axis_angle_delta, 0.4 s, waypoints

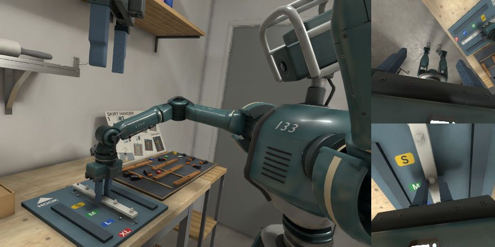R 543 -215 48, 1 0 -100, -57 -82 -1, 23. L 467 112 454, 0 0 -100, 0 -100 0, 110. Base. Camera 375 473 425, -11 -98 -15, -99 9 13

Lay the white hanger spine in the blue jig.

right position: -0.2 0.0 -0.4; rotation: -0.88 -0.23 0.42 0.2; gripper: 1.4
left position: 0.0 0.1 0.0
base: -0.1 0.0 0.0
